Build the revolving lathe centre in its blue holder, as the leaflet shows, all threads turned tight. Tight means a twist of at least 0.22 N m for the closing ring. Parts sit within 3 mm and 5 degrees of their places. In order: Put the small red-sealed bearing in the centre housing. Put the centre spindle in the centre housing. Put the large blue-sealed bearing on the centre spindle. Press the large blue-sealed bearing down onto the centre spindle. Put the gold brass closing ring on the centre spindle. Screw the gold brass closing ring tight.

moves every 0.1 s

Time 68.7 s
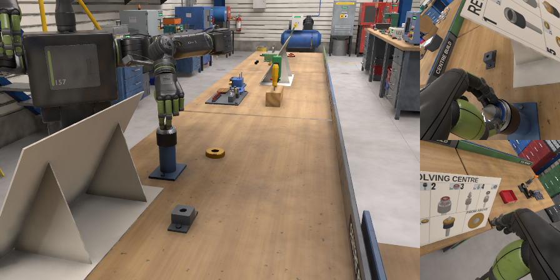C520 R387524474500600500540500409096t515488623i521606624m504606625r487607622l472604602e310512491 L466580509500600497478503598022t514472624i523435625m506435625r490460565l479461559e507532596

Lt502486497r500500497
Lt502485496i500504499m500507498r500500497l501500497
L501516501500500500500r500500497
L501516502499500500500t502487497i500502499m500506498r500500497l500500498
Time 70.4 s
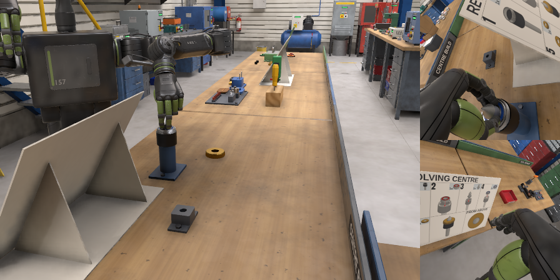C520 R387524475500600500540500409096t515488623i521606624m504606625r487607622l472604602e310512491 L466580509501600497478503598017t514469623i523439624m506435625r490457556l478459551e507532596

L503518501500500504500
L503518501500499507500t502490498i500502499m500506498
L502518501502499502500m500506499
L501519501504500495500t502490498i500501500
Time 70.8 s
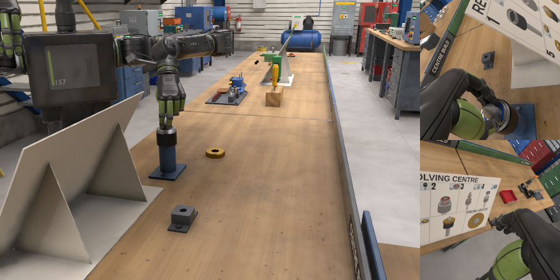C520 R387524475500600500540500409096t515488623i521606624m504606625r487607622l472604602e310512491 L466580509496600497478502598017t514469623i523439624m506435624r490457556l478459551e508533597

L500519500504499491500t502489498i500502500
L500519501502499491500t502487497i499503499m500507498
L501519501500500498500t502488497m500507498
L503519502499500505500t502490498i500501500m500506498
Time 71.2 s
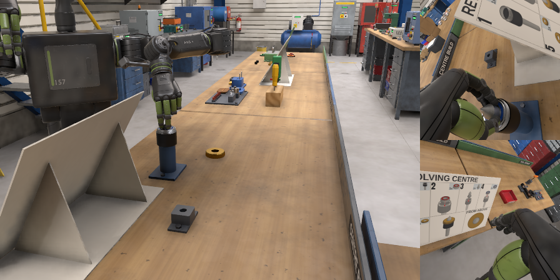C520 R387524475500600500540500409096t515488623i521606624m504606625r487607622l472604602e310512491 L465580509505600498478503598016t514468623i523440624m506435625r490457556l478459551e507532594

L504519501t502492499m500506498
L503519501501499502500
Li500501500m500505499
Lt502493499
